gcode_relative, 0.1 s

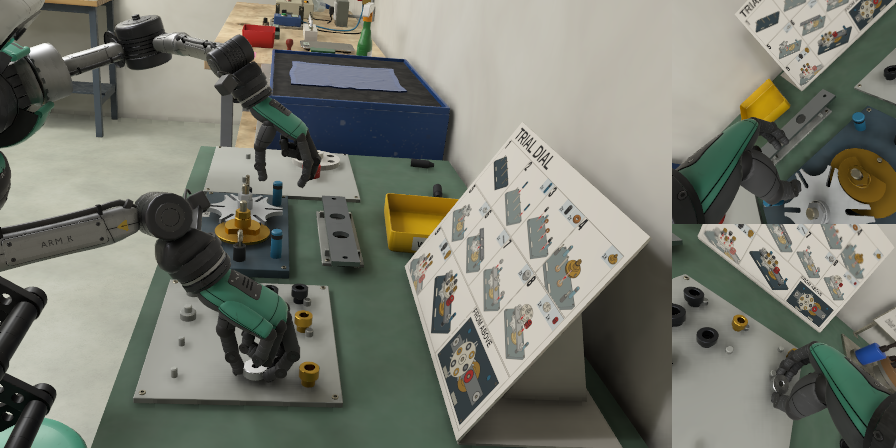R 578 -383 17, 0 1 -100, 100 -9 0, 22, tips 15 29 124, 23 66 125, 6 65 125, -10 43 56, -22 41 51. L 613 68 97, -1 -1 -100, -98 19 1, 55, tips 15 -12 124, 24 -82 125, 6 -83 125, -10 -40 65, -22 -39 58. Base. Camera 576 -1062 505, 11 91 -40, 99 -8 9

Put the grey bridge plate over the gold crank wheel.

T1 G91 G1 X0.0 Y0.0 Z0.0 A0.0 B0.0 C0.0 S6.7
T1 M100 (thumb) 0.0 -7.0 3.0
T1 M100 (index) 0.7 4.0 1.1
T1 M100 (middle) 0.0 3.0 2.1
T2 G91 G1 X19.6 Y-4.4 Z-3.9 A0.0 B-0.4 C1.5 S55.9
T2 M100 (little) -0.2 0.0 1.2
